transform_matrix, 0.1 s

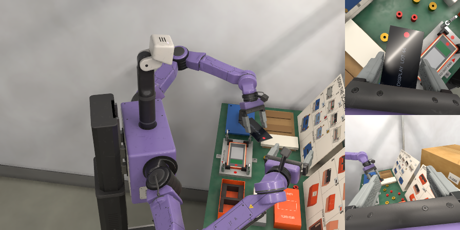R 449 -377 422, 64 76 -7, 76 -63 15, 94. L 540 134 115, 13 -48 -87, -97 -26 0, 73. Base. Camera -98 -1337 1325, 14 79 -59, 98 -18 0
right matrix: -0.067 0.765 0.641 0.449 0.147 -0.627 0.765 -0.377 0.987 0.146 -0.070 0.422; gripper: 0.094
left matrix: 0.226 -0.966 0.128 0.540 -0.836 -0.259 -0.484 0.134 0.500 0.002 -0.866 0.115; gripper: 0.073
base: 0.000 0.000 0.000

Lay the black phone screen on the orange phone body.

right matrix: -0.068 0.764 0.641 0.449 0.147 -0.628 0.764 -0.377 0.987 0.146 -0.070 0.422
left matrix: 0.061 -0.998 0.032 0.509 -0.864 -0.069 -0.499 0.113 0.500 0.003 -0.866 0.116; gripper: 0.063
base: 0.000 0.000 -0.001
